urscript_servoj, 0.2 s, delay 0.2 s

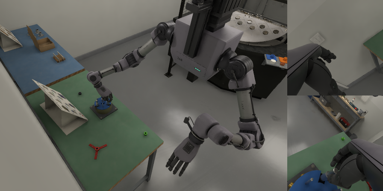R joints 12 34 64 67 -101 -123, 353 -456 137, 1 3 -100, -31 95 3, 18, tips 15 30 125, 22 63 125, 5 64 125, -11 40 66, -27 38 60. L joints 9 40 127 -145 92 -157, 441 270 410, 0 0 -100, -100 0 0, 96, tips 15 12 123, 26 -105 124, 5 -106 125, -16 -106 122, -40 -102 103. Torso joints 737. Base. Camera 825 395 1193, -49 -48 -72, -74 68 5
servoj([0.2136, 0.5990, 1.1163, 1.1671, -1.7696, -2.1391]) # right
rq_move(206) # right
set_thumb([0.015, 0.030, 0.125]) # right
set_index([0.022, 0.063, 0.125]) # right
set_middle([0.005, 0.064, 0.125]) # right
set_ring([-0.011, 0.040, 0.066]) # right
set_little([-0.027, 0.038, 0.060]) # right
servoj([0.1635, 0.7032, 2.2101, -2.5325, 1.6021, -2.7461]) # left
rq_move(0) # left
set_thumb([0.015, 0.012, 0.123]) # left
set_index([0.026, -0.105, 0.124]) # left
set_middle([0.005, -0.106, 0.125]) # left
set_ring([-0.016, -0.106, 0.122]) # left
set_little([-0.040, -0.102, 0.103]) # left
set_torso([0.737])
set_base([0.000, 0.000, 0.0000])

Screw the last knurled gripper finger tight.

servoj([0.2407, 0.5835, 1.0894, 1.1279, -1.8056, -2.1642]) # right
set_thumb([0.015, 0.031, 0.125]) # right
set_little([-0.027, 0.037, 0.060]) # right
servoj([0.1637, 0.7047, 2.2088, -2.5292, 1.6006, -2.7451]) # left
